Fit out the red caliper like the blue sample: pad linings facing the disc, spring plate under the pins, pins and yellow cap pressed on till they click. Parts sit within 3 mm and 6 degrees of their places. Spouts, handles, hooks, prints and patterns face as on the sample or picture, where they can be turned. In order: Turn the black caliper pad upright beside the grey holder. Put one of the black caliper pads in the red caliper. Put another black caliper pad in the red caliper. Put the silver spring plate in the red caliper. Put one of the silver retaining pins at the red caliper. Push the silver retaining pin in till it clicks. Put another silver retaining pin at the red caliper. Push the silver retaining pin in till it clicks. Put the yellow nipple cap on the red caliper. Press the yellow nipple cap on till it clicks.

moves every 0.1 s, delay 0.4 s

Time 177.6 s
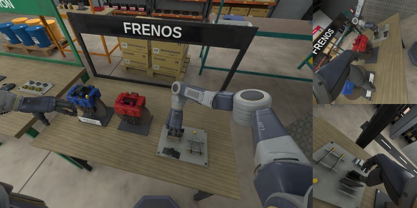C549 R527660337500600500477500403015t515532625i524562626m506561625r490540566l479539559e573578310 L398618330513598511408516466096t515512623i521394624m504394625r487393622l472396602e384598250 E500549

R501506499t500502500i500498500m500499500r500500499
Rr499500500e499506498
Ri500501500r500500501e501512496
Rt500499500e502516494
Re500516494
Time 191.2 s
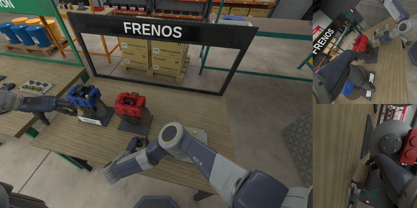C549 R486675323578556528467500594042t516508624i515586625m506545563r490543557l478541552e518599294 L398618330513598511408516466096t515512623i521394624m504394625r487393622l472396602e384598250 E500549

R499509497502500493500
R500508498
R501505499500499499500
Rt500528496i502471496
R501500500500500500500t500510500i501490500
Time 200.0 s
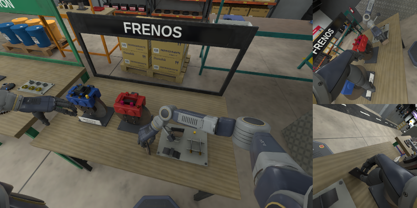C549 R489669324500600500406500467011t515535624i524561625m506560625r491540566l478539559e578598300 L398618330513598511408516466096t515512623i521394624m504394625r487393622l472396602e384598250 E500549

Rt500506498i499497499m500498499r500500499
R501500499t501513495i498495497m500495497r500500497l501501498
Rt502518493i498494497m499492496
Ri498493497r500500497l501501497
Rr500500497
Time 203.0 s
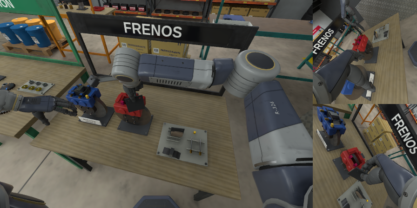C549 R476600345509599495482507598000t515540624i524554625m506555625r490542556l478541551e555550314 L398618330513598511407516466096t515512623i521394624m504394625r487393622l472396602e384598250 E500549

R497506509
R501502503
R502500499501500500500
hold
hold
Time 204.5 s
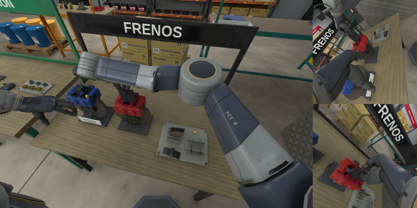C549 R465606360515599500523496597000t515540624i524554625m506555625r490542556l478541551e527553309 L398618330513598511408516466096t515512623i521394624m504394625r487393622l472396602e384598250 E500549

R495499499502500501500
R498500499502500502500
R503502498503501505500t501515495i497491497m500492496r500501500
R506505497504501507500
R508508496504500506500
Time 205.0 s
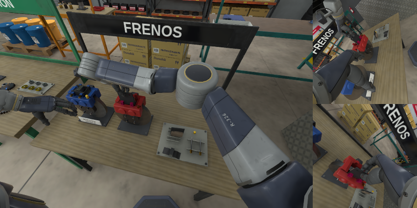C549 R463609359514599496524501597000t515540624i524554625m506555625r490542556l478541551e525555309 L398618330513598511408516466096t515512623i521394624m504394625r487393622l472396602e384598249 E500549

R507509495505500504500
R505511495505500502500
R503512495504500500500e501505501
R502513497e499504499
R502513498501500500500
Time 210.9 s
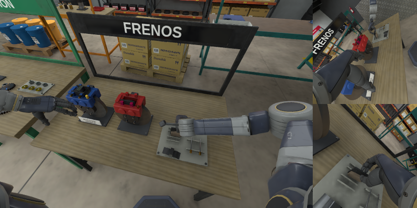C549 R532666345500600500514500599014t515533624i523561625m506562625r490540566l479539560e596579299 L398618330513598511408516466096t515512623i521394624m504394625r487393622l472396602e384598250 E500549

Rt500502501i500497501m500497501
Rt500502501i500497501m500496501
Rt500504500i500495500m500495500
Rt500505500i500494500m500494500
Rt500504499i500497499m500498499
Rt501511496i499496497m500496497r500500498l500500499
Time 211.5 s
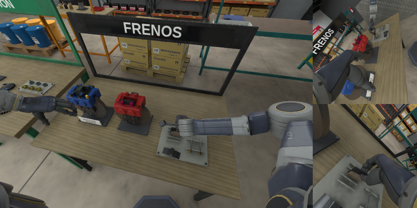C549 R532666345500600500514500599006t515537624i524558625m506558625r490540566l479539559e596579299 L398618330513598511408516466096t515512623i521394624m504394625r487393622l472396602e384598250 E500549

Rt502517493i498493496m499494496r500500497l501500497
Rt502518493i498492497m499492496
Ri498491497r500500497l501501497
Rr500500497
R501497500r500500497l500500498
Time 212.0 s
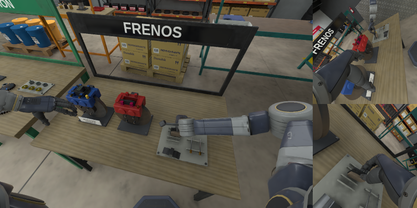C549 R532666345500600500514500599001t515538625i524555626m506555626r490540566l479539559e596579299 L398618330513598511408516466096t515512623i521394624m504394625r487393622l472396602e384598250 E500549

R501494500r500500497l500500498e500493502
R501485499e502488502
R500475499r500501497l500501498e504482502
R498461500e503478502
R495451501500501500500e500470504
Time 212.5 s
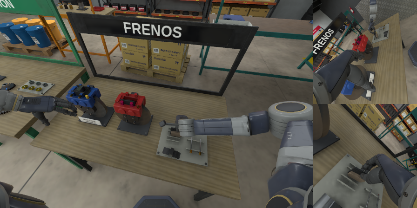C549 R532666345500600500514500599000t515540624i524555626m506555625r490540561l479540555e596579299 L398618330513598511408516466096t515512623i521394624m504394625r487393622l472396602e384598250 E500549

R491448502500501499500r499501499l500501499
R486449504500501498500
R481450505500501498500e484474511 Le500501501
R478451506500502498500r500501499l500501499e479473512
R475453508500502498500e476475512
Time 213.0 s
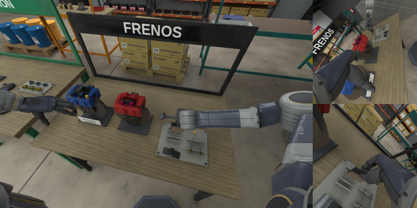C549 R531651346501600500514499599000t515540624i524555626m506555625r491541558l479541552e597568300 L398618330513598511407516466096t515512623i521394624m504394625r487393622l472396602e384598250 E500549

R473455509500501498500e472479512
R470458509500501498500e469483512
R467460510500502498500e464485512
R464463512e459486511
R461466513501501498500e457487509
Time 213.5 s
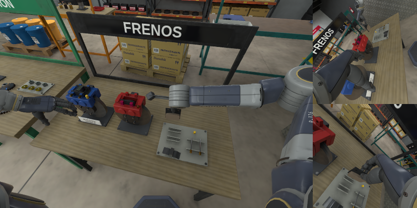C549 R520624349504600501517499599000t515540624i524555626m506555625r490542556l478542551e589553305 L398618330513598511408516466096t515512623i521394624m504394625r487393622l472396602e384598250 E500549

R459471513501501498500e453489507
R456475514501502498500
R454482515
R453489515501501499500
R455498515501501498500e442508495
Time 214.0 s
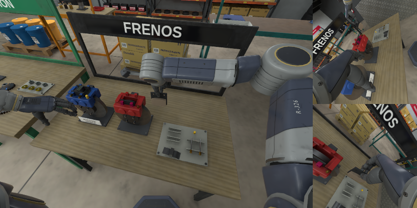C549 R502604356508600500519498598000t515540624i524555626m506555625r490542556l478542551e569545311 L398618330513598511408516466096t515512623i521394624m504394625r487393622l472396602e384598250 E500549

R459505514501502498500e444509490
R470508510
R483508506
R495505503
hold
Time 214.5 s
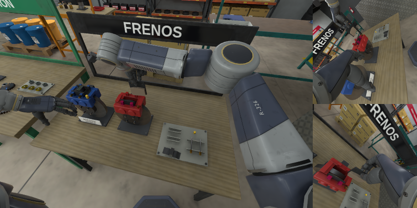C549 R476596364512599500522497598000t515540624i524555626m506555625r490542556l478542551e540545312 L398618330513598511408516466096t515512623i521394624m504394625r487393622l472396602e384598249 E500549

R502499499
hold
R501499498
R501504498502500499500
R502508498502501498500
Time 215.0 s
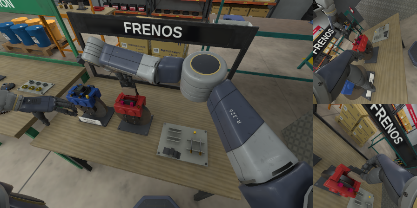C549 R467600368513599501523497597000t515540624i524555626m506555625r490542556l478542551e528549309 L398618330513598511408516466096t515512623i521394624m504394625r487393622l472396602e384598249 E500549

R502510498501501498500
R502509500501501499500i497490496r500501499
R502509501503500499500
R502508500505500499500
R502507500505500499500
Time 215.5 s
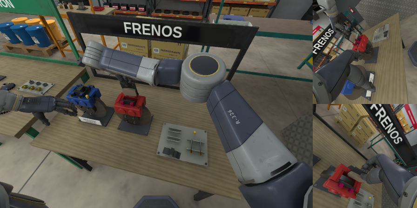C549 R467602368514599502523494597000t515540624i524555626m506555625r490542556l478542551e527550309 L398618330513598511408516466096t515512623i521394624m504394625r487393622l472396602e384598250 E500549

R501506500503500500500
R497503500
R494501500
R496500500500500501500
R499500499500500503500
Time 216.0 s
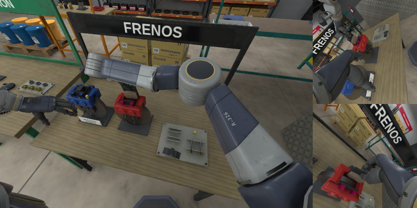C549 R467607369516598508524488596000t515540624i523555626m506555625r490543556l478542551e527553309 L398618330513598511408516466096t515512623i521394624m504394625r487393622l472396602e384598249 E500549

R504501499500500505500
R507504499499499507500e516499506
R509507499498499508500e518500507
R508509499497500507500
R506511499496500505500
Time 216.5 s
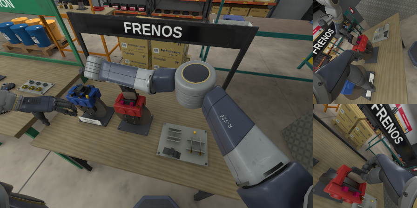C549 R465609369515599509524488596000t515540624i523555626m506555625r490543556l478542551e525554309 L398618330513598511408516466096t515512623i521394624m504394625r487393622l472396602e385598250 E500549

R504512500496500502500
R502513500
R501513499
R502510498
R502507498
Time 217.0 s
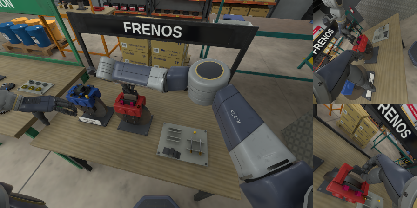C549 R468614369503600504524495597000t515540624i523555626m506555625r490543556l478542551e533555312 L398618330513598511408516466096t515512623i521394624m504394625r487393622l472396602e384598249 E500549

R502504499
R502503499
hold
hold
hold
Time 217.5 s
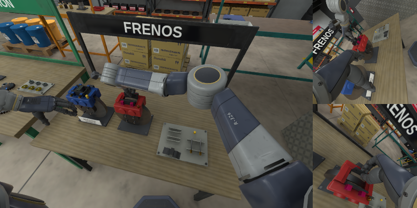C549 R468621370502600502524497597000t515540624i523555626m506555625r490543556l478542551e533559312 L398618330513598511408516466096t515512623i521394624m504394625r487393622l472396602e384598249 E500549

Rt501509497i499495498m500496498
Rt500501500i500500501m500499500
Rt500498500i500502500m500502500
R501500498t500497500i500503500m500503500
R501500498t500497499i500504499m500504499
Rt500493500i500507500m500508500r500499502l500499501
Rr500498506l501498505
Rm500506500r500499504l500499503
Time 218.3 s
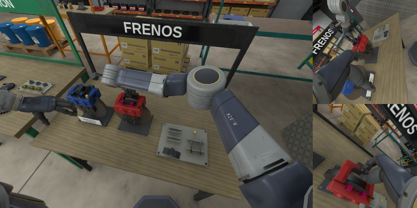C549 R468621370503600502524497597003t515538625i523556626m506556626r490543555l478542551e533560312 L398618330513598511408516466096t515512623i521394624m504394625r487393622l472396602e384598250 E500549

Ri501501500r500497504l501498505
Rm500501500r500499505l500500503
R501494499m500499501
R501486499r500501503l500500502
R505482495500499500500t500493500i500507500m500505500r500500502e506489501
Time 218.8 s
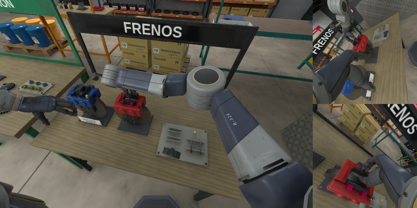C549 R468622370503600502524497597018t515531624i523563626m506564625r490541560l478541554e533560312 L398618330513598511408516466096t515512623i521394624m504394625r487393622l472396602e384598250 E500549

R512485488500498500500e518487503
R522492480499493500500l500500501e534489506
R531499472499485500500t500498500e550492507
R537504466499480501500l501499501e562493503
R539510463499477501500e562497498
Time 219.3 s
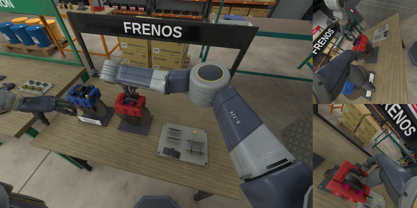C549 R469616368503600502523497597024t515527625i524567626m506567626r490540566l478540558e535557312 L398618330513598511408516466096t515512623i521394624m504394625r487393622l472396602e384598250 E500549

R538515463499476500500e560502493
R536519464499476500500e555505489
R536523464498476500500e555507484
R535525465498476500500e550508481
R534528467499476500500e548507478
